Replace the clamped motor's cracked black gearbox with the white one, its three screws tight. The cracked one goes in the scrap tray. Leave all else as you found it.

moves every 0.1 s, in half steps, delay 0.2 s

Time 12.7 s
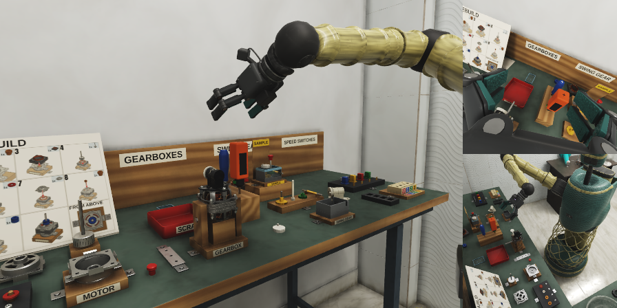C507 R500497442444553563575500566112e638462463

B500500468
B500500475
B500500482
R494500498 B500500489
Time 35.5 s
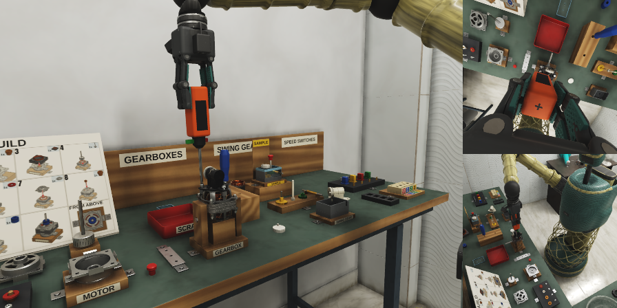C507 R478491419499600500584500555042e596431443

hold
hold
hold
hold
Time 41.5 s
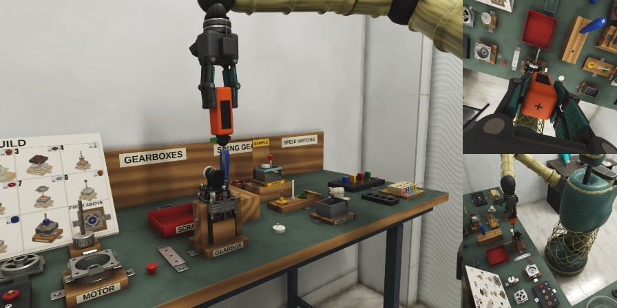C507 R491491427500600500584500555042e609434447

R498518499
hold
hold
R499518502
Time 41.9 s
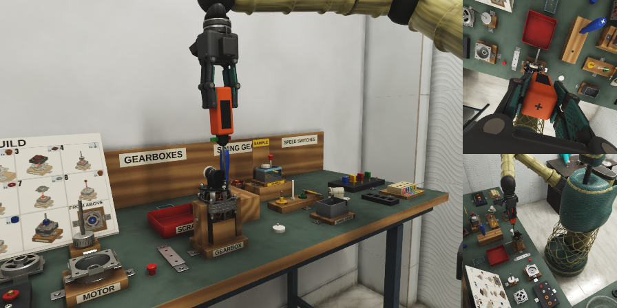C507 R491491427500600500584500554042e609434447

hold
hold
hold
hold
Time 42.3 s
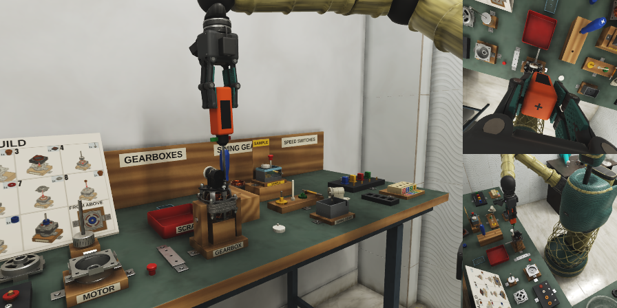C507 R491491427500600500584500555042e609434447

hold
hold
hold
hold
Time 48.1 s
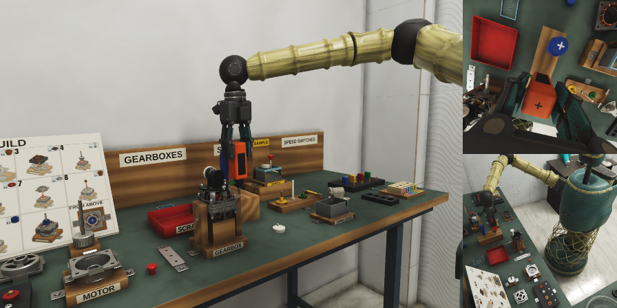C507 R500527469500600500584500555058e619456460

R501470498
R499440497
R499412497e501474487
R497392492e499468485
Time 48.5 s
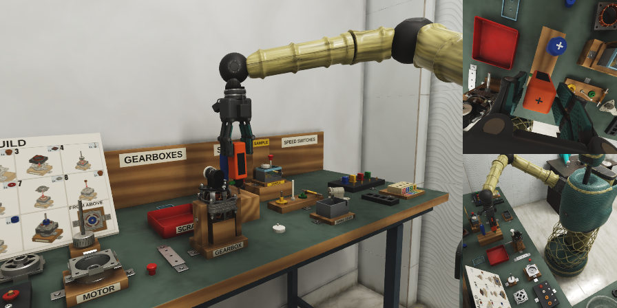C507 R500524469500600500584500555058e620455460

R497382486
R494390466
R493412435
R488440409
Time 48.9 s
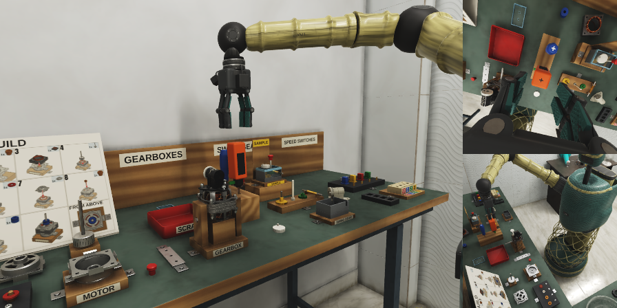C507 R500505468500600500584500555058e620447456

R487470390
R487492379498502499460
R486498376
R485504378e476476484
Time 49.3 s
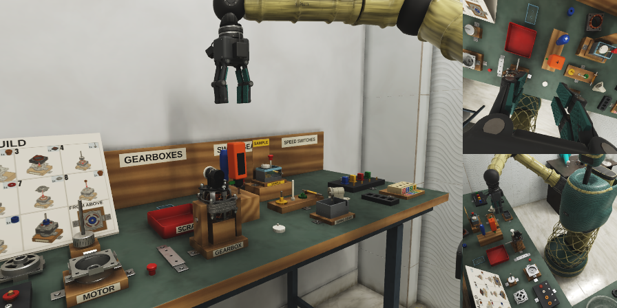C507 R498488449500600501584500555058e618438451

R486514376e472480485
R488542394e468488490
R491576419e468502500
R494598450e472518511
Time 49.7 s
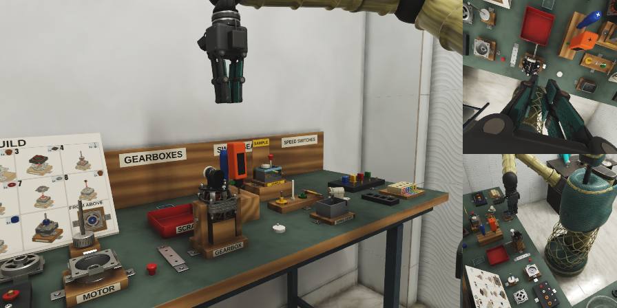C507 R496489422500600501584500554018e613432447

R498610473e476530518
R499604487e479534522
R498588493e482530519
R500572496500500500500e484526513
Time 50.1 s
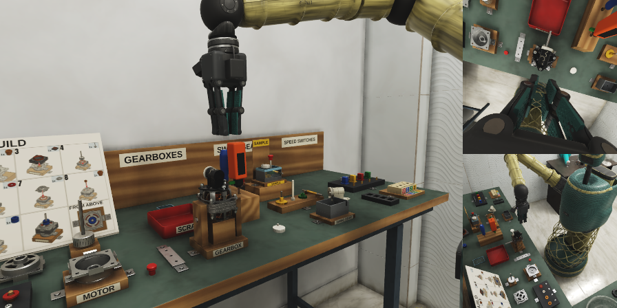C507 R494509409500600500584500554018e607435448

R501562498
R501550498
R500532500
R500516500
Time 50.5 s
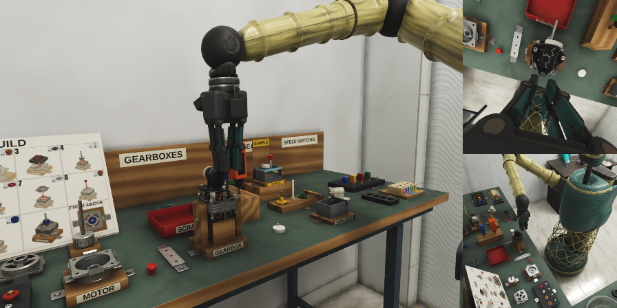C507 R494526408500600500584500554018e603440451

R501506498
hold
hold
hold
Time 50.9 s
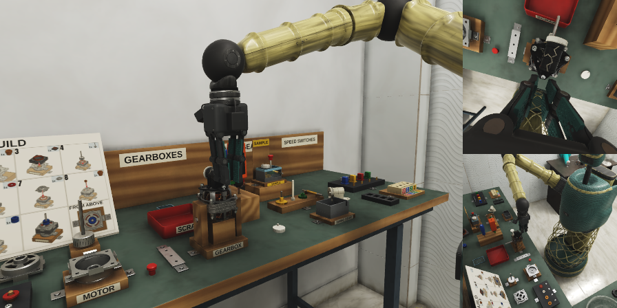C507 R494531408500600500584500554018e602442452

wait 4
R500500500
R499502502
hold
hold
hold
R500516500
R499532502
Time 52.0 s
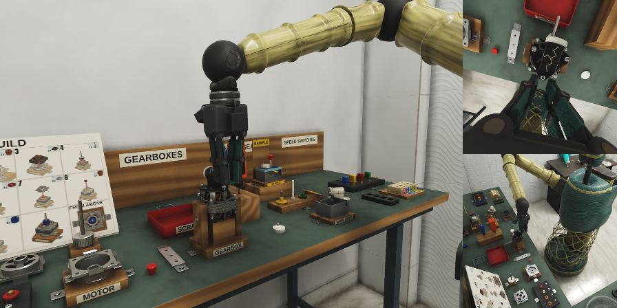C507 R494531409500600500584500554018e602442452

R499526502
R499512502
hold
R500502500500500500491
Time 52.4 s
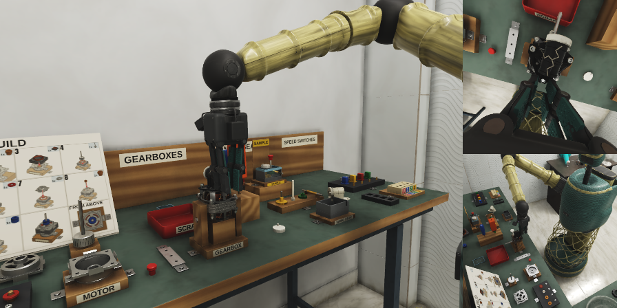C507 R494536409500600500584500554018e601444452

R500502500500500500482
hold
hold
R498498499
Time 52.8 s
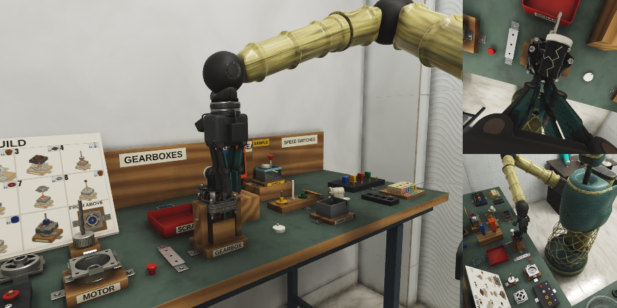C507 R494536409500600500584500554008e601444453

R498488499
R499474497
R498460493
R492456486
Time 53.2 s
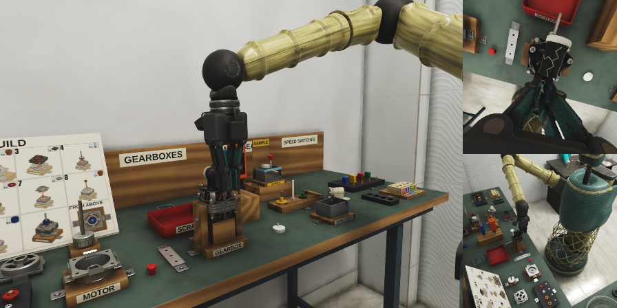C507 R494534409500600500584500554008e601443452

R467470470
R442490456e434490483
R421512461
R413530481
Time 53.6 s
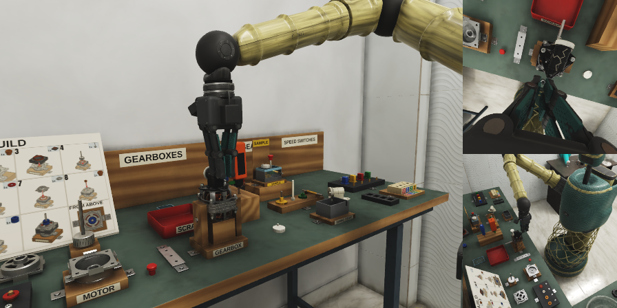C507 R489527404500600500584500554008e599439450

R414550512
R417568532
R429584533
R447596526
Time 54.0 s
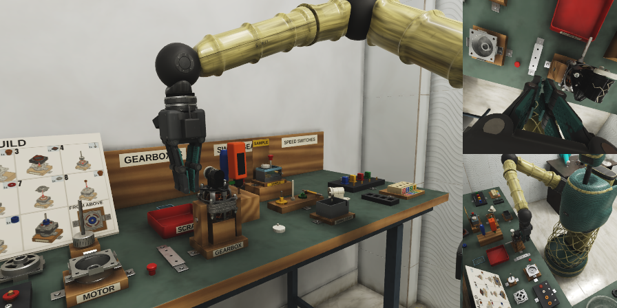C507 R471535402501600500584499554008e579442446

R472598517
R491592507
R501576503e484542513
R502558501e489532511
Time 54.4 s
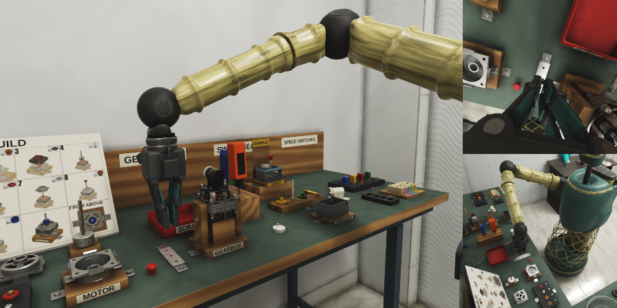C507 R461555407501600500584499554008e566453446

R502540501
R500524500
R500510500
R500502500
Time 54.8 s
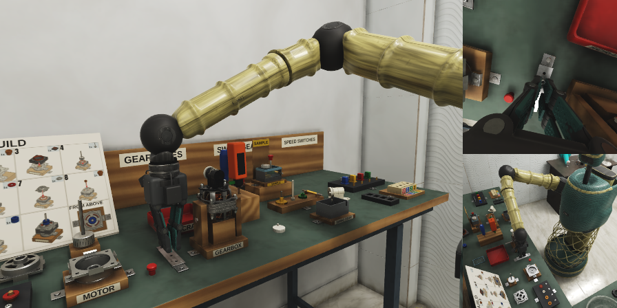C507 R461567407500600500584500554008e563460448

hold
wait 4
R496500505
R494500510
R495502509
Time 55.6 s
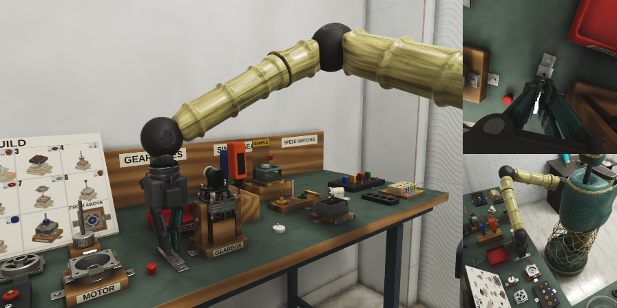C507 R461568407500600500584500554008e562461448

R497504503
R500504500
R500506500
R500506500
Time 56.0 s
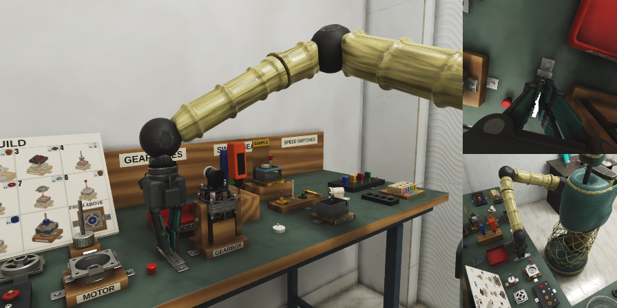C507 R460568409500600500584500554008e562461448

R501508498
R501508498
R501506498
hold
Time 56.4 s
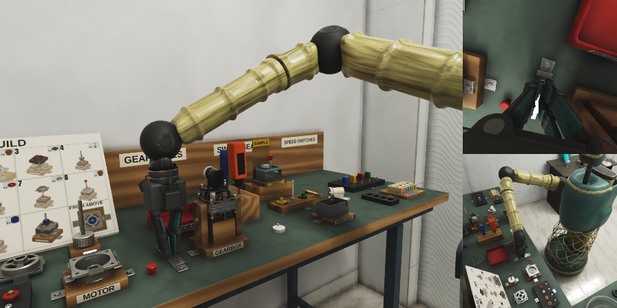C507 R460570409500600500584500554008e561462449

R501502498
hold
hold
R501500498500500500510
hold
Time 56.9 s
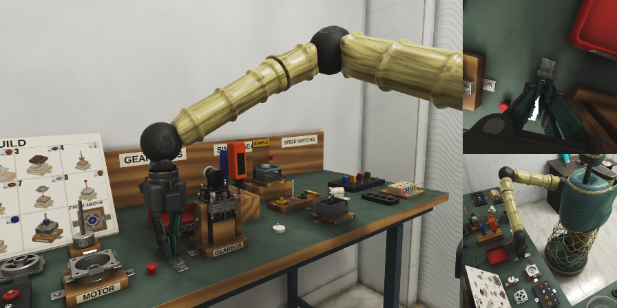C507 R460570409500600500584500554008e561462449

hold
hold
R499496502
R500480500
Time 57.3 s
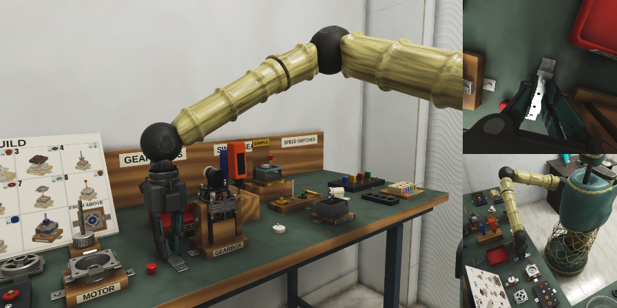C507 R460571409500600500584500554018e561462449

R500460500
R498434499500502500500
R500414500500506500500
R504408500500524500500
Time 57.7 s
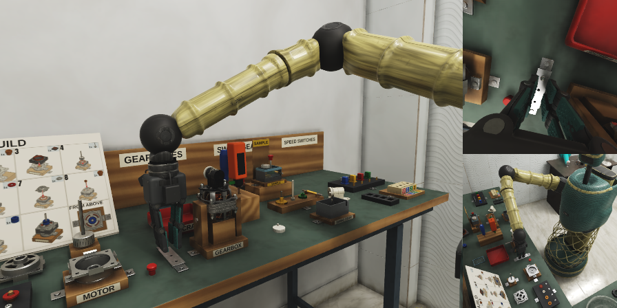C507 R460565409500600500584500554018e563460448

R506412500500544500500
R506416500500560500500
R510420502501570498500
R514424503501576498500
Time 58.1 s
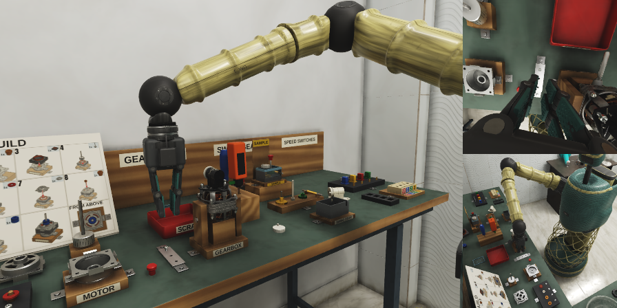C507 R461545409499600500595501532018e568449445

R519436505500574500500
R532456512498572499500e539456483
R544474519498570499500e545464490
R545488522501562498500e542470493
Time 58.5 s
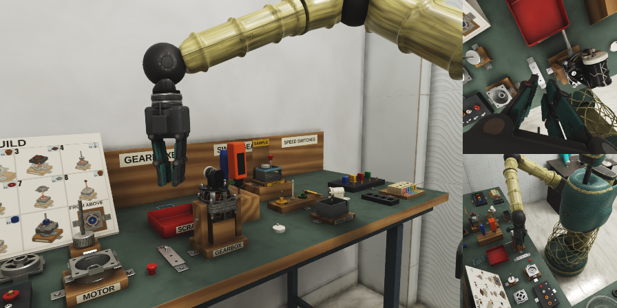C507 R465530410499600500597501476018e574435439

R540496518501550498500e533474492
R527512513500536500500e521486495
R516524508500522500500
R509526505501510498500
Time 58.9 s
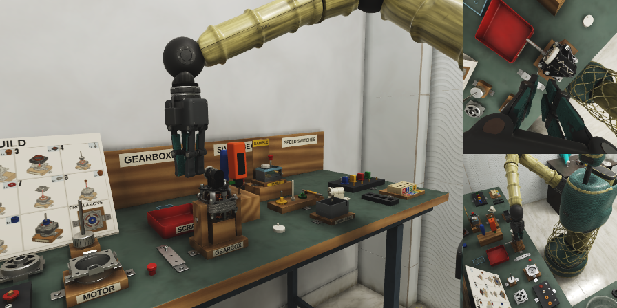C507 R474528414500600500578500437018e583428438

R504522501
R501512498
R500504500500500500500
R500500500
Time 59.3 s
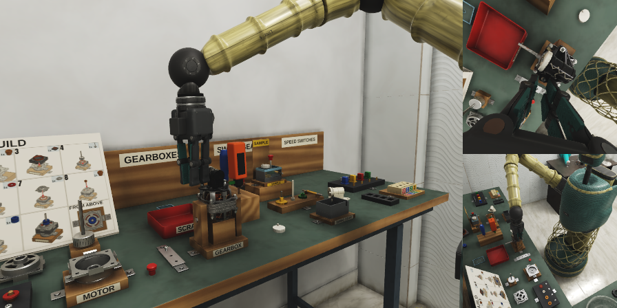C507 R476533415500600500573500432018e584428438

R499500497
hold
hold
hold
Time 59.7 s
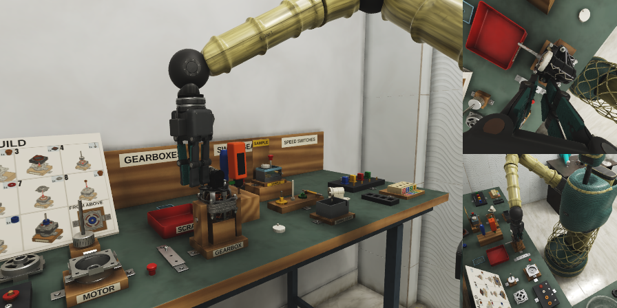C507 R476533415500600500573500432018e584428438

R499508497
R500516496
R500516496
R499508497
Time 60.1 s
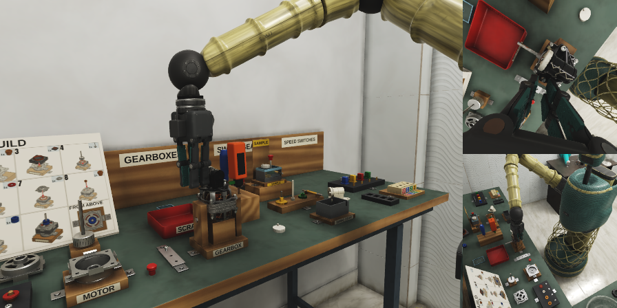C507 R476534415500600500573500432018e583429438

R500504500
R500502500500500500482
hold
hold
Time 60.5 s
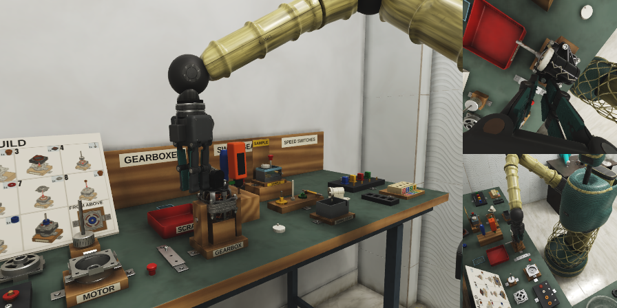C507 R475536414500600500573500432018e582429438

hold
R500498500
R500488500
R500474500
R499460497500498500500
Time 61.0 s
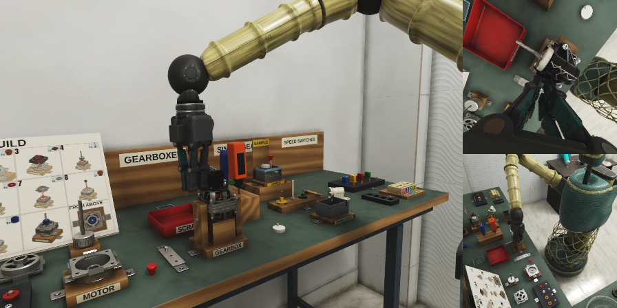C507 R475536415500600500573500432008e582429438

R494458493500492500500
R484474485500478500500
R475492475500464500500
R467502468500448500500
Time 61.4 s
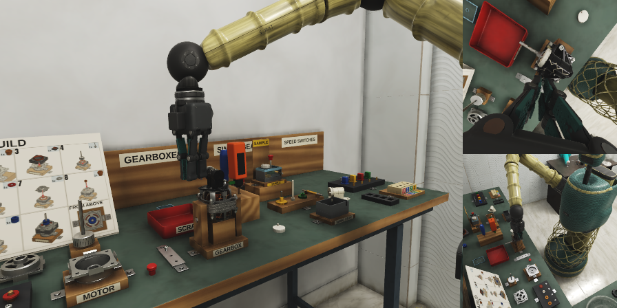C507 R475529414500600500575500434008e584427437

R463510462500436500500
R471526465500432500500
R480544473499430502500
R490558481499430502500e477556532
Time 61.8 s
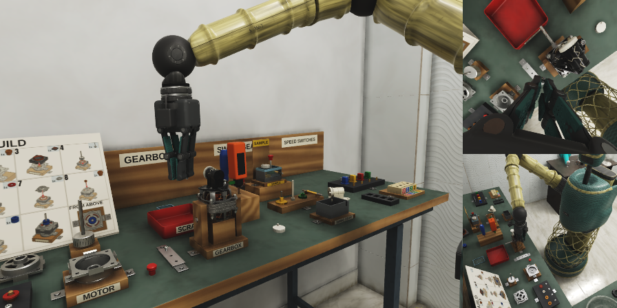C507 R469528407500600500594500466008e578431437

R496568483499428502500
R497572486500434500500
R497572486500440500500
R499578491500454500500
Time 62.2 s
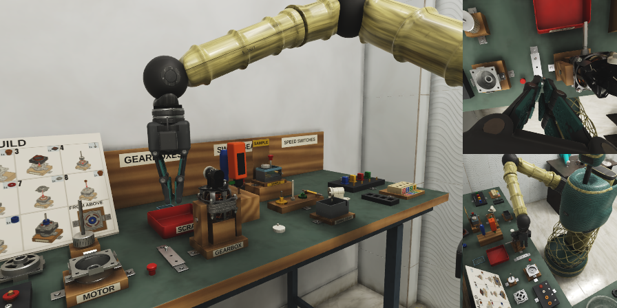C507 R466540403500600500598500520008e571443443

R500582496500472500500
R501574498500488500500
R501558498
R501538498499500502500
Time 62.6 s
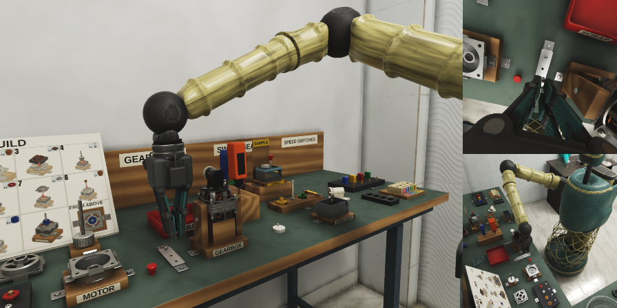C507 R465558401500600500585499553008e565453447

R501522498
R501510498
hold
hold
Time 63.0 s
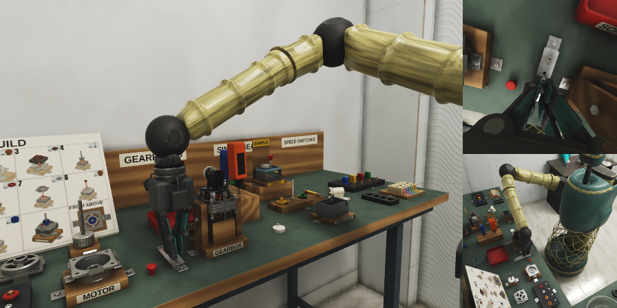C507 R465567400500600500584500554008e563458447

hold
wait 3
R495500507
R492500514
R493502512
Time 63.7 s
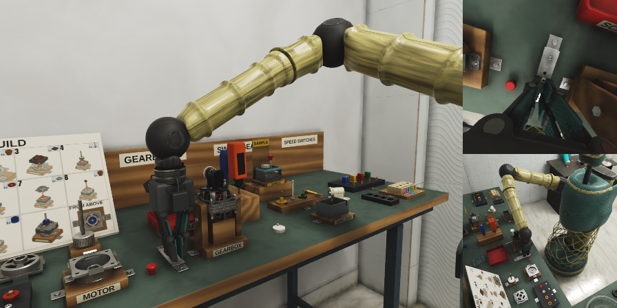C507 R465568400500600500584500554008e563458447

hold
R500504500
R500506500
R500508500
